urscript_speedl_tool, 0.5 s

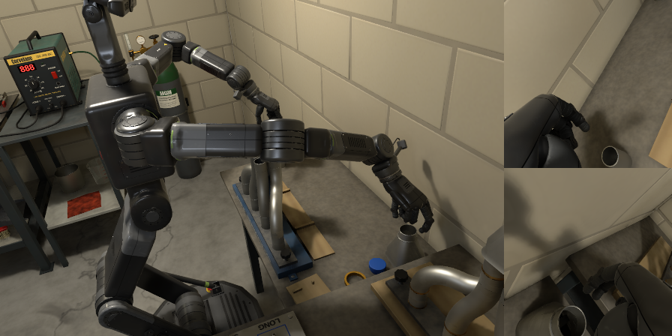R 333 733 800, 0 100 0, 66 0 -75, 65, tips 15 7 124, 24 87 125, 6 87 125, -10 40 66, -22 39 59. L -18 671 1347, -1 100 2, -98 -1 22, 36, tips 15 -11 124, 15 -82 125, 6 -44 74, -10 -40 66, -21 -39 60. Base. Camera 876, -7 53 84, 99 13 0

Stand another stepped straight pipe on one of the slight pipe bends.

speedl(in_tool([0.000, -0.001, 0.000, 0.00, 0.00, 0.00]), a=5) # right
rq_move(80) # right
set_thumb([0.000, 0.000, 0.000]) # right
set_index([0.000, 0.000, 0.000]) # right
set_middle([0.000, 0.000, 0.000]) # right
set_ring([0.000, 0.000, 0.000]) # right
set_little([0.000, 0.000, 0.000]) # right
speedl(in_tool([-0.125, 0.005, 0.132, 0.01, 0.03, -0.02]), a=5) # left
rq_move(157) # left
set_thumb([0.000, 0.000, 0.000]) # left
set_index([0.000, 0.000, 0.000]) # left
set_middle([0.000, 0.000, 0.000]) # left
set_ring([0.000, 0.000, 0.000]) # left
set_little([0.000, 0.000, 0.000]) # left
set_base([0.000, 0.000, 0.000])
